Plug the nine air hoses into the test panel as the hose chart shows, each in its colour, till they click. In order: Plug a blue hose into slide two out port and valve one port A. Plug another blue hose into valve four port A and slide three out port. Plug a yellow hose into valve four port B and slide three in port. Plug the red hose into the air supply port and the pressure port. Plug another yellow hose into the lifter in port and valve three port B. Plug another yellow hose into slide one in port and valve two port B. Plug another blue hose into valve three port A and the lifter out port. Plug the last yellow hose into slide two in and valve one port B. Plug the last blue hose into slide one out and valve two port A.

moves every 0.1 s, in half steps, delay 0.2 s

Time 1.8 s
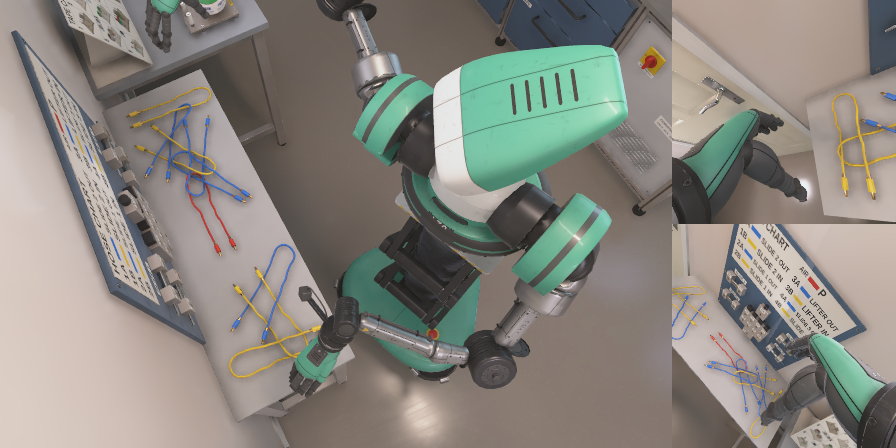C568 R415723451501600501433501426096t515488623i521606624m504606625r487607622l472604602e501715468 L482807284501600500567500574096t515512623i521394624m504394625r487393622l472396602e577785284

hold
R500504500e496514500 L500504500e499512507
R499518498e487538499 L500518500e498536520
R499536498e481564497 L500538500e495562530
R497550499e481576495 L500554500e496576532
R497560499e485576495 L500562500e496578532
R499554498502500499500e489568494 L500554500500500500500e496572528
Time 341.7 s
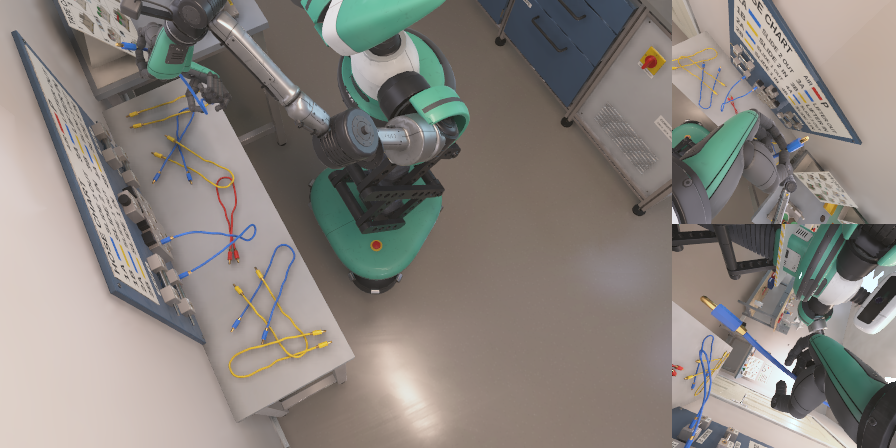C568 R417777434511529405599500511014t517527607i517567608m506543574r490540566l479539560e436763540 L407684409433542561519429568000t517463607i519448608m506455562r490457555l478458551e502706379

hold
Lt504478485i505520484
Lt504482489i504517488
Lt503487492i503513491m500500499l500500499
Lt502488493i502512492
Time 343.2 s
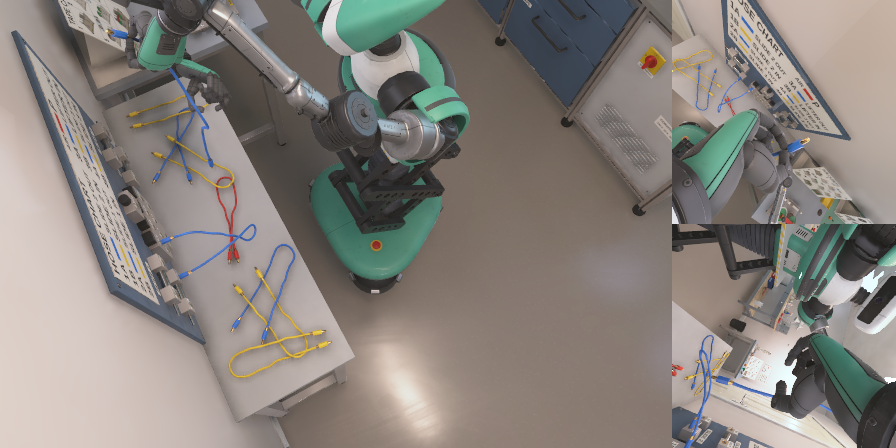C568 R417777434511529405599500511014t517527607i517567608m506543574r490540566l479539560e436763540 L407682408433541562520429568000t516463607i520448609m506455562r490457555l478458551e502705380

hold
hold
hold
hold
hold
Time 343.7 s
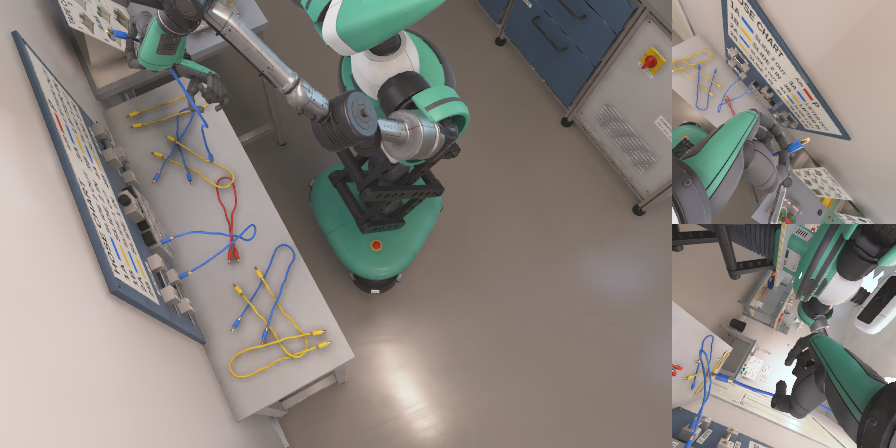C568 R417777434511529405599500511014t517527607i517567608m506543574r490540566l479539560e436763540 L407682408433541562520429568000t516463607i520448609m506455562r490457555l478458551e502705380

hold
hold
hold
hold
hold
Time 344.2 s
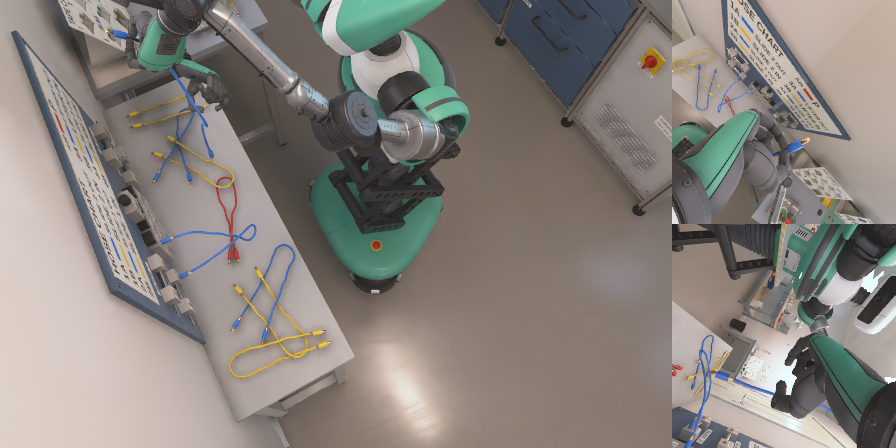C568 R417777434511529405599500511014t517527607i517567608m506543574r490540566l479539560e436763540 L407682408433541562520429568000t516463607i520448609m506455562r490457555l478458551e502705380

hold
hold
hold
hold
hold
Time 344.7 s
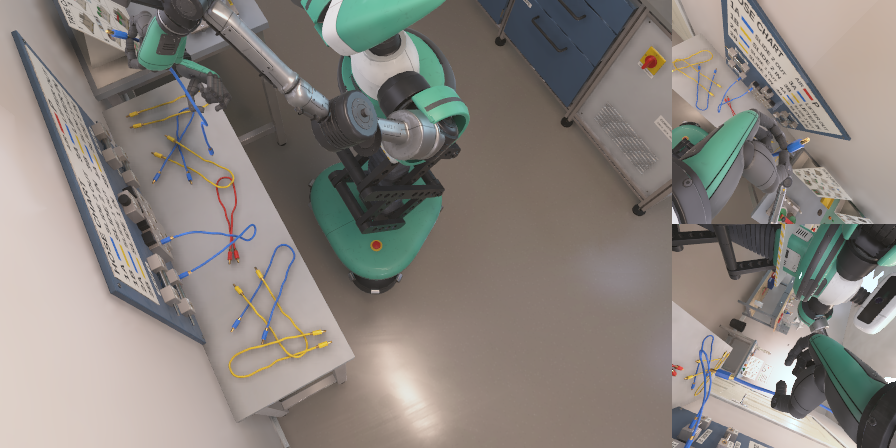C568 R417777434511529405599500511014t517527607i517567608m506543574r490540566l479539560e436763540 L407682408433541562520429568000t516463607i520448609m506455562r490457555l478458551e502705380

hold
hold
hold
hold
hold
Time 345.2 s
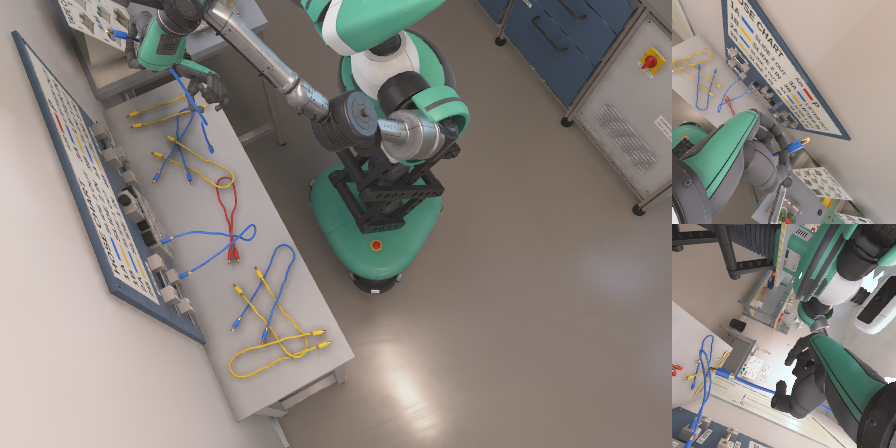C568 R417777434511529405599500511014t517527607i517567608m506543574r490540566l479539560e436763540 L407682408433541562520429568000t516463607i520448609m506455562r490457555l478458551e502705380

hold
hold
hold
hold
hold
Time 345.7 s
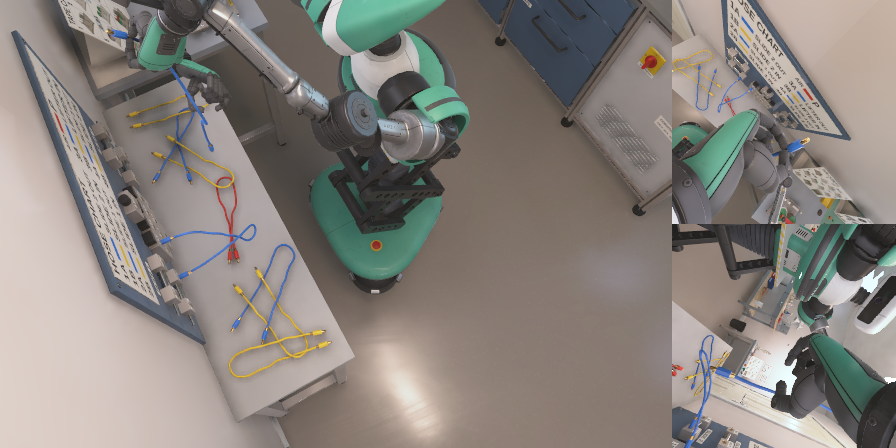C568 R417777434511529405599500511014t517527607i517567608m506543574r490540566l479539560e436763540 L407682408433541562520429568000t516463607i520448609m506455562r490457555l478458551e502705380

hold
hold
hold
hold
hold
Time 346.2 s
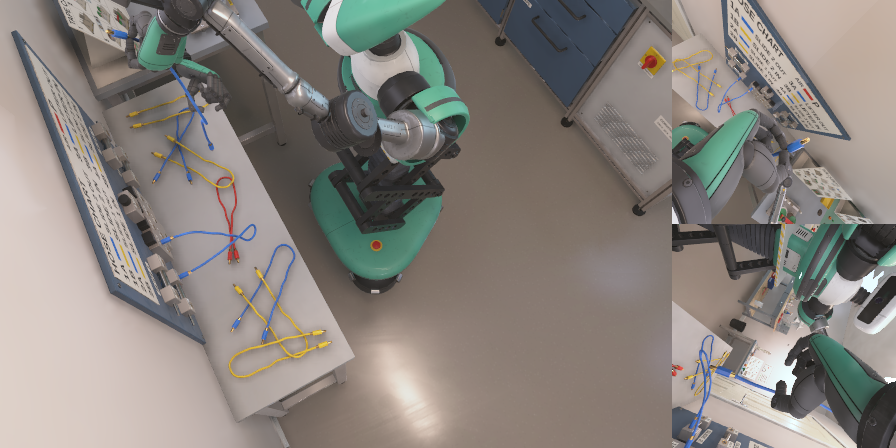C568 R417777434511529405599500511014t517527607i517567608m506543574r490540566l479539560e436763540 L407682408433541562520429568000t516463607i520448609m506455562r490457555l478458551e502705380

hold
hold
hold
R491524495502488504500
R482550488505478507500
R473570481508470510500
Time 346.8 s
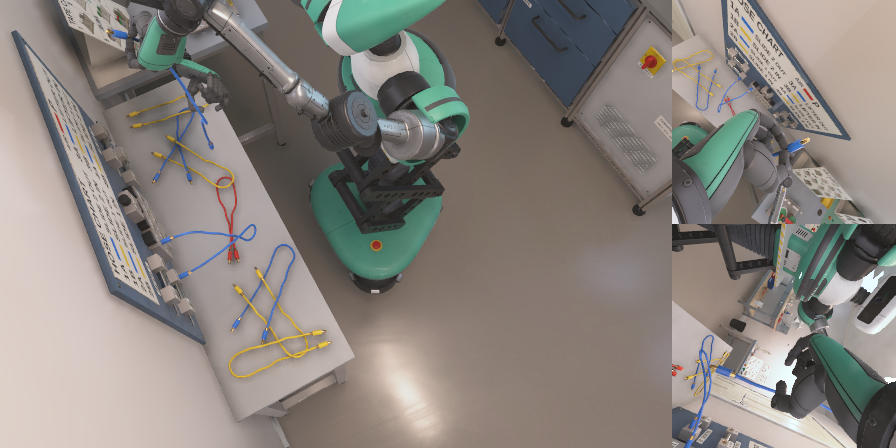C568 R417778434511529405599500512014t517527607i517567608m506543574r490540566l479539560e435764539 L407682408433541562520429568000t516463607i520448609m506455562r490457555l478458551e502705380

R471572477509468511500
R483560470506474510500
R498540464505484507500 L502498499
R510520461
R513508464501498502500
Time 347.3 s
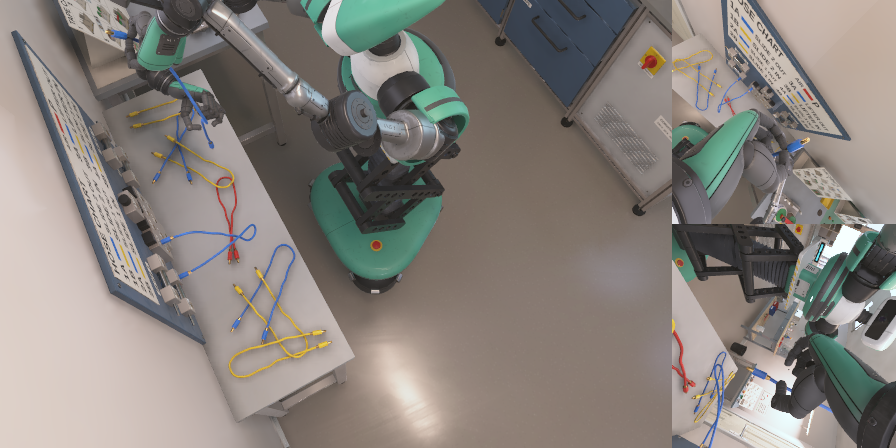C568 R412794427532536412593506536014t517527607i517567608m506543574r490540566l479539560e428769521 L407682408433541562520429568000t516463607i520448609m506455562r490457555l478458551e502705380

R510502476
hold
hold
hold
hold
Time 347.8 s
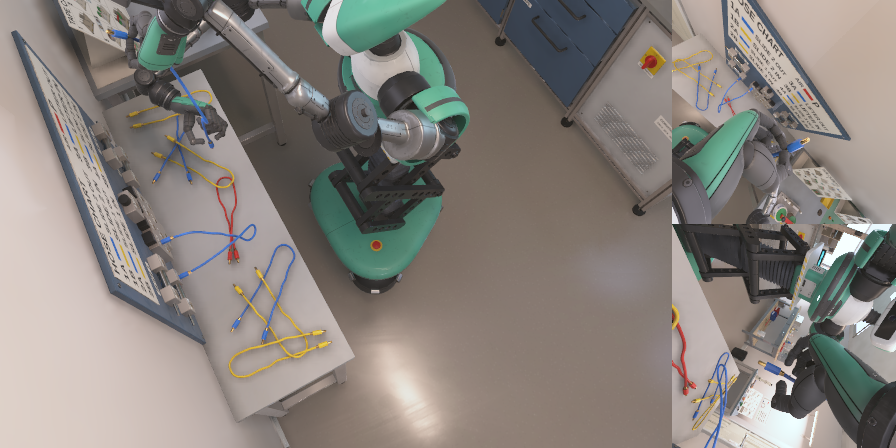C568 R414796422532537413593507537014t517527607i517567608m506543574r490540566l479539560e427770518 L407682408433541562520429568000t516463607i520448609m506455562r490457555l478458551e502705380

hold
hold
R505500496t500501499i500499499
R509500490t501505498i501495498m500500499r500500499l500501499
R510500492502500499500t500502500i500498500m499500500r500500501l500501500
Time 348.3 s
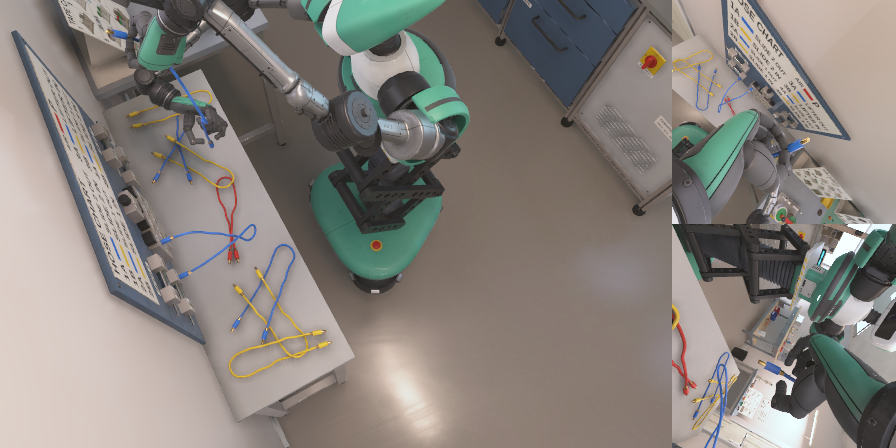C568 R414795422532537413593507537014t517527607i517567608m506543574r490540566l479539560e427770518 L407682408433541562520429568000t516463607i520448609m506455562r490457555l478458551e502705380

R505500496t500504501i500496501m499500500
Rt500502501i500496501m500500501r500500501
Rt500503500i501495500
Rt500502500i501494500
Rt500503500i501495500
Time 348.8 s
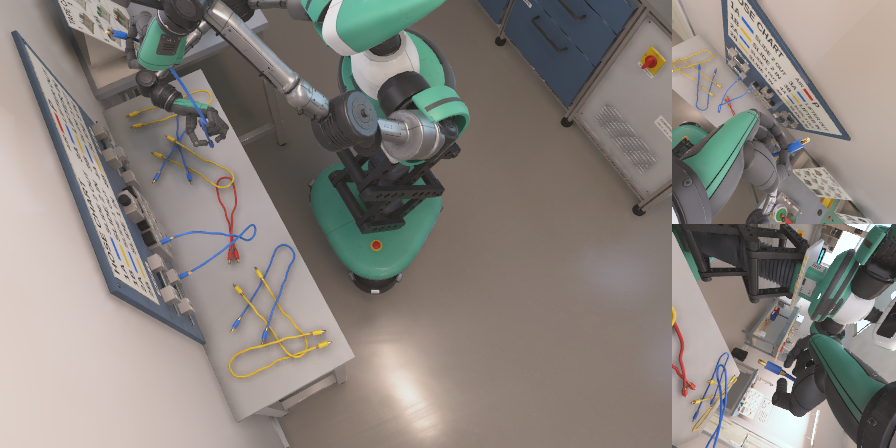C568 R415796421532537413593506537005t517532607i518561608m506543574r490540567l478540560e427770517 L407682408433541562520429568000t516463607i520448609m506455562r490457555l478458551e502705380

Ri500495500
Rt500503500i500495500
Rt500503500i500495500
Rt500503500i501494499
Rt501504497i502494496m500500499r500500499
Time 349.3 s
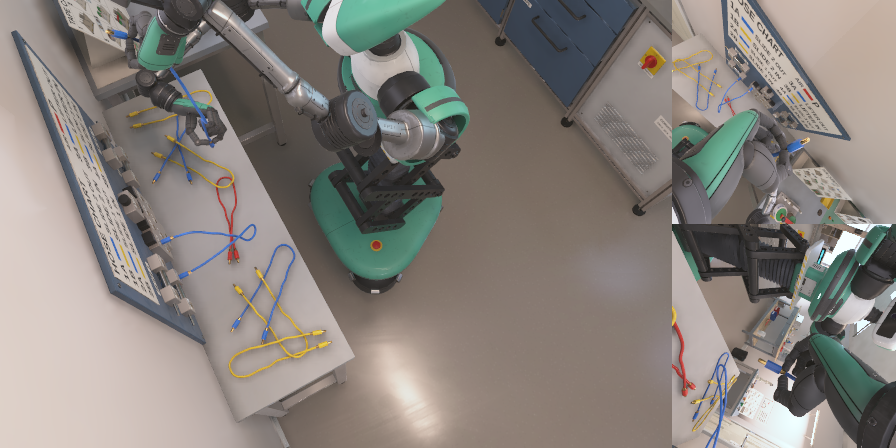C568 R415796421532537413593506537000t517535607i519554609m506543575r490540567l478540560e427770517 L407682408433541562520429568000t516463607i520448609m506455562r490457555l478458551e502705380

Rt502513492i503487491m500500497r500500497l501500498
Rt503520487i504481485
Rt503520487i504481485m500500497r500500497l501500497
Ri504481486m500500497r500500497
Rt502518490i504482488m500500497r500500497l500500498
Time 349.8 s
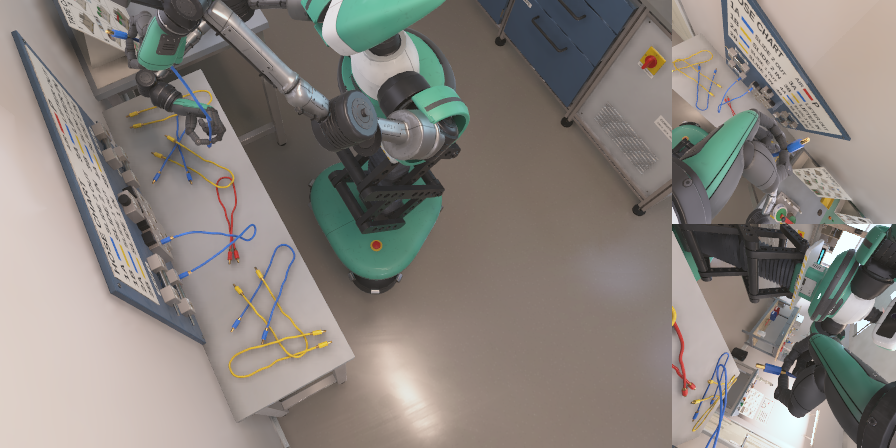C568 R415796421532537413593506537000t518537605i519552607m506543572r490540564l479540558e427770517 L407682408433541562520429568000t516463607i520448609m506455562r490457555l478458551e502705380

Rt501514493i503486492m500500497r500500497l500500498
Rt501510496i502490495m500500497r500500497l500500498
Ri502489494m500500497l500501498
Rm500500497r500501497l500501498
Rm500500497l500501498
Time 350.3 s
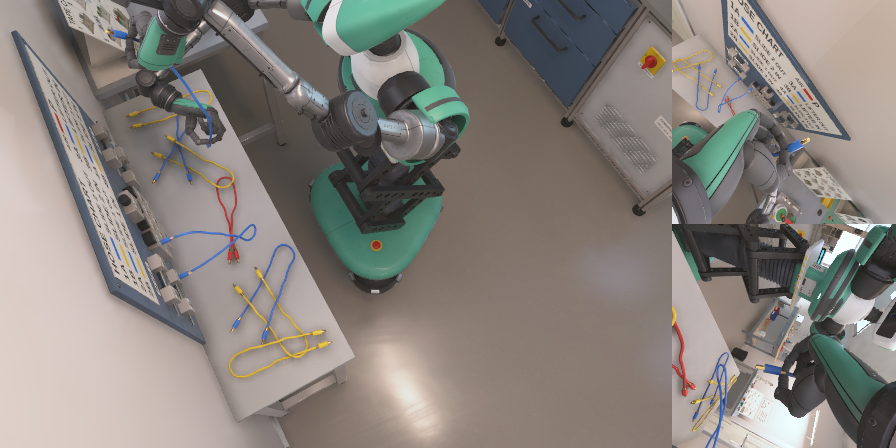C568 R415796421532537413593506537000t518536606i519553608m506543567r490540560l479540554e427770517 L407682408433541562520429568000t516463607i520448609m506455562r490457555l478458551e502705380

Rl500501498
R500500500498500501500m500501498r499501499l500501498
hold
Rm500501499r499501499
Rr500502499
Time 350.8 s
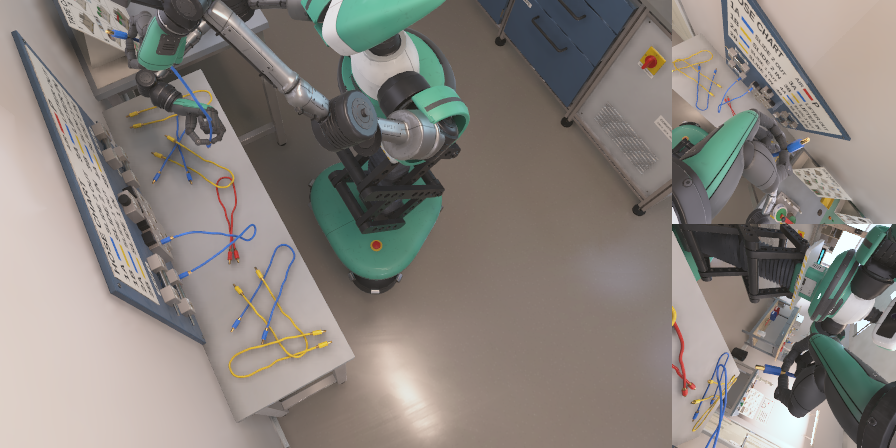C568 R415796421532537413593507537000t518536606i520553608m506545563r490542556l478542551e427770517 L407682408433541562520429568000t516463607i520448609m506455562r490457555l478458551e502705380

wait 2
R491498499497494514500 L496532500503498497500
R480496499496488532500 L491570499507496495500
R471492497496482547500e491466484 L485606495510492492500
R465494495495480556500 L484622493511492491500t503485492i502514490
R462492496494478559500t501512494i502488493 L485634495511492491500t503483490i502516488
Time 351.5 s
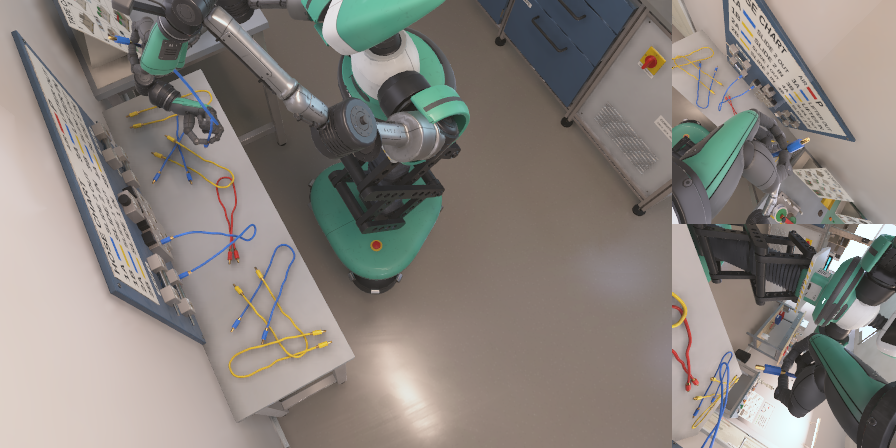C568 R413796421532539414589520541000t518536606i520553608m506545563r490543556l478542551e426767515 L406690409432540562517427566000t516463607i520448609m506455562r490457555l478458551e501711371

R462494498493478561500t501514492i502486491 L484636498511492491500t504481488i503518486
R461492499493478561500t502516491i503484489 L484634498511490489500t504479486i504519484
R461492499494478563500t502518489i504482487 L484634498511490489500t505477484i505521482
R461494499494478563500t502520487i504481485 L484636498511492489500
R462494498493478561500t503522486i505479484 L484636498511492491500t505477483
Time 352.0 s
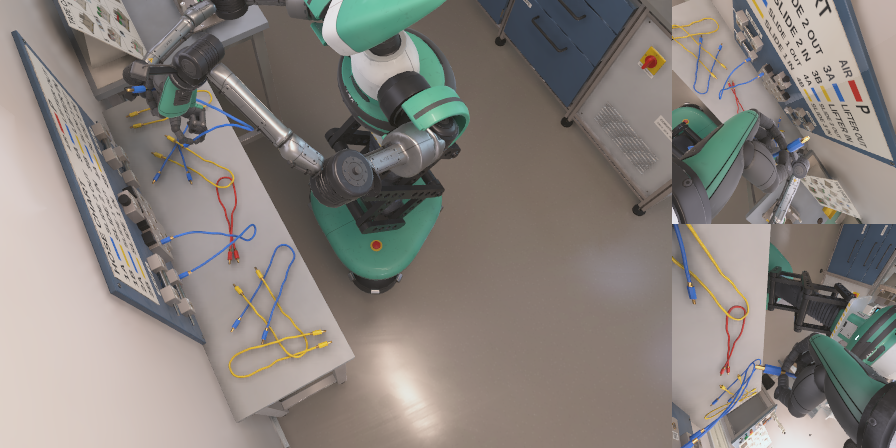C568 R403794421525549416558562554000t518536606i519552608m507545563r490543556l478542551e425760514 L401724408430540560506420560000t516463607i519448609m506455562r490457555l478458551e500728357

R462494498495478561500 L483634496511490491500t504480487i504519485
R462492498495480561500i505480485 L484634498511490489500t504484490i504515489m500500499l500500499
R463494500494480559500 L484634498511490489500t503488493i502512492
R465494499493480557500 L482634499511492491500
R470496500493484546500 L482634499511492491500l500500501
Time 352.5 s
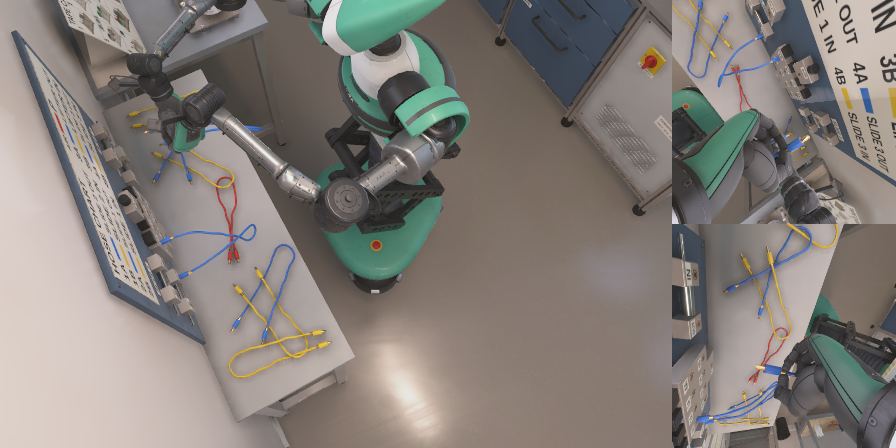C568 R392794420514555418507583556000t518537605i519552607m507545563r490543556l478542551e426756518 L397758407429540558494415552000t516463607i519448609m506455562r490457555l478458550e498744352

R478496500497490534500 L483634496511490491500t503487492i502513491m500500501
R489498500499496518500t502520488i504481486 L483634496511490491500t503484491i502515489
Rt501516491i503484490m500501499r500501499 L484628498511490491500t504482489i503517487r500500501e491554510
Rt501511494i503488493m500501498l500501499 L481614497510492492500t504480487i504518485e490544513
Rt501510495i502490494m500501499e501492502 L477594492508494494500t505478485i505520483
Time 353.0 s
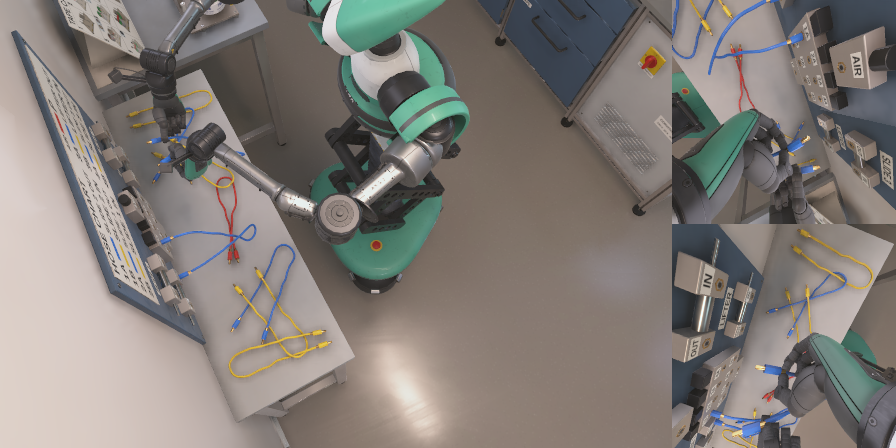C568 R386793420506555417476582552000t518537605i519552607m507545562r490543556l478542551e427756522 L392795406427540556482411541000t516463607i519448609m506455562r490457555l478458551e497759353

R501500502 L463566483507494495500t505476483i505522481
Rm500500501l500499501 L448540474
Rr500499500 L445520471
L450506473
L469498482
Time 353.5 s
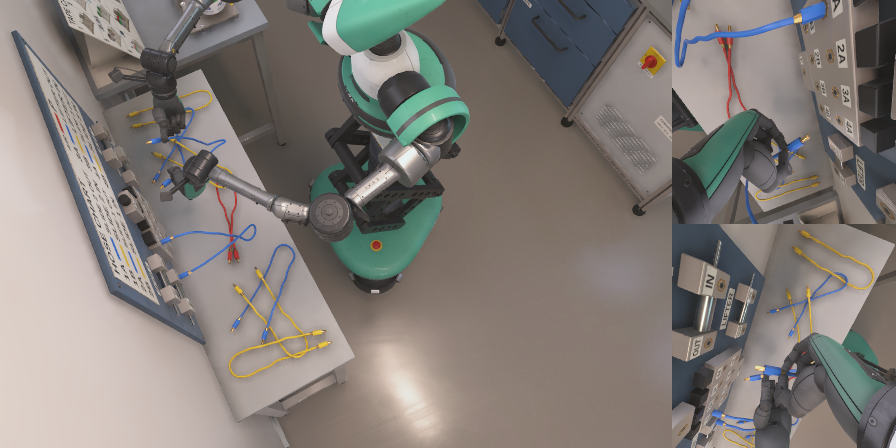C568 R386793420506555417476582552000t518536606i519552608m507546562r490544555l478542550e427755522 L383811403427540555478409536000t516463607i519448609m506455562r490457556l478458551e492766360

Rl501500500
L500498500t505478485i505520483
Lt504482489i504517487m500500499r500500499l501500499
L500498500t503486492i503513491r499499498l500500499
Lt503488493i503512492r499500499
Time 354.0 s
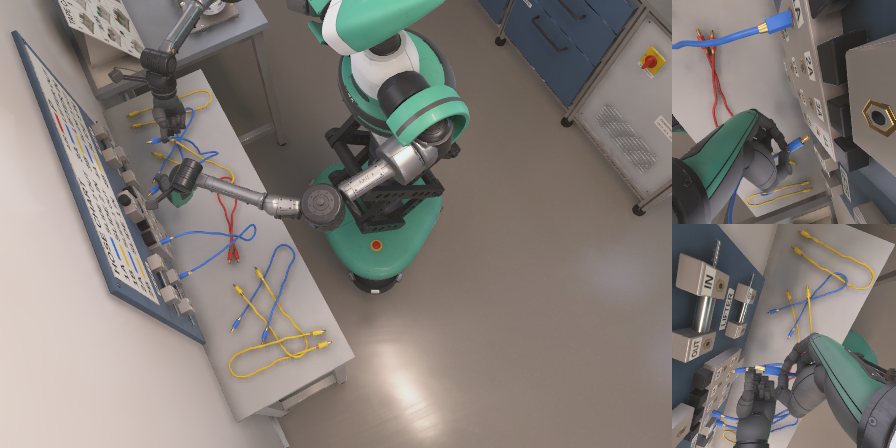C568 R386793420506555417476582552000t518536606i519552608m507546562r490543555l478542551e427755522 L378811400427540555478410536000t516463607i519448609m506455562r490457556l478458551e489766363

L497498497501500497500
L493500494502502495500m500500501
L491498493504504494500
L491500495504506494500
L491500495
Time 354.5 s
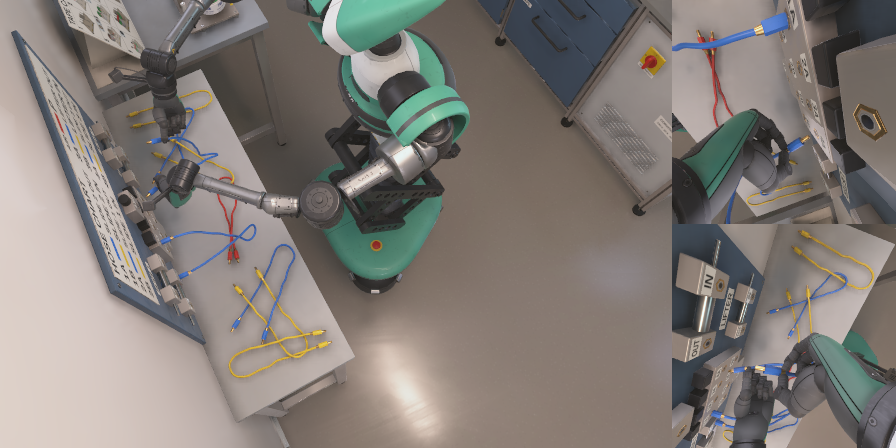C568 R386793420506555417476582552000t518536606i519552608m507546562r490543555l478542551e427755522 L377811399429541556476410535000t516463607i519448609m506455562r489457555l477458550e488765366

L489500494
L489498494
L491498495
L496498495
L501494491
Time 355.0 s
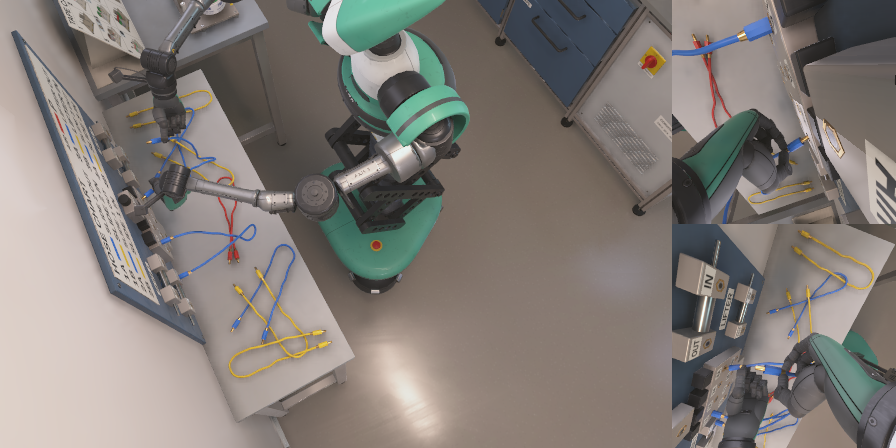C568 R386793420506555417476582552000t518536606i519552608m507546562r490543555l478542551e427755522 L374812398431542558475410535000t516463607i519448609m506455562r489457555l477458550e486765370

L504492488t503485491i503514490r500500501l501500501
L504492483t504483490i504516488
L503492481t504481488i504518486
L502492480t505479486i505519484
L502492480t505478484i505521482
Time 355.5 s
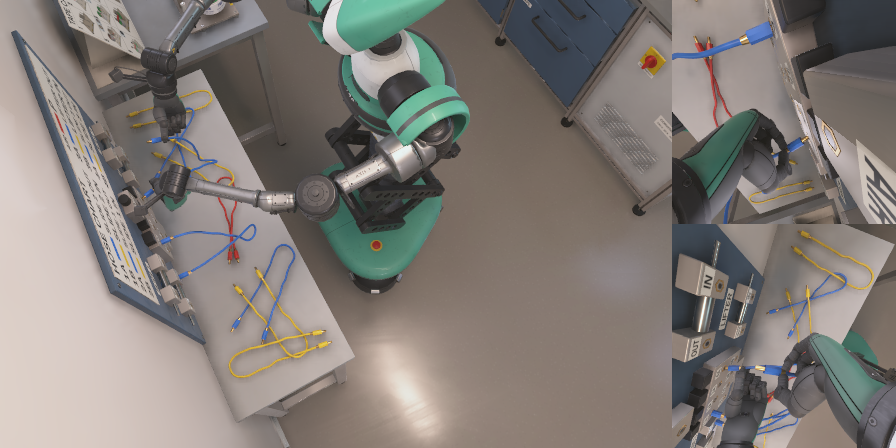C568 R386793420506555416476582552000t518536606i519552608m507546562r490543555l478542551e427755522 L375811397431542559475410535000t515463607i519448609m506455562r489457556l478458551e486765368

L502492478t506477483i506522481
L500492478
hold
L492498486
L487498484
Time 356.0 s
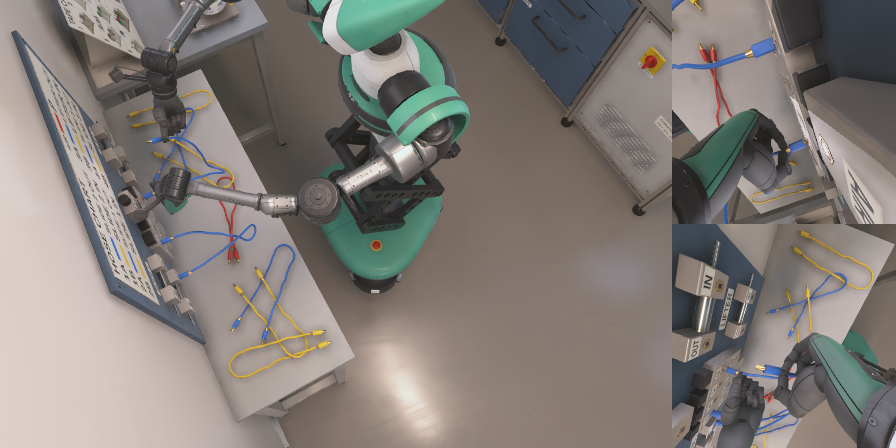C568 R386793420506555417476582552000t518536606i519552608m507546562r490543555l478542551e427755522 L376809394431542559475410535000t515462607i519448609m506455562r489457556l478458551e487764366

L480496482
L476496478
L475494476
L482494482
L483492481
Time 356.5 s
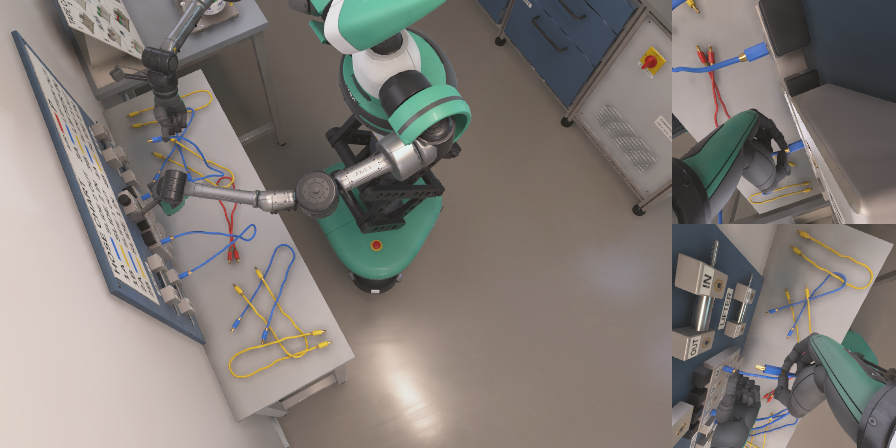C568 R387792420505555416476582552000t518536606i519552608m507546562r490543555l478542551e427755522 L374809393431543559474410535000t513462606i519447610m506455562r489457556l478458551e485764371

hold
hold
hold
hold
hold
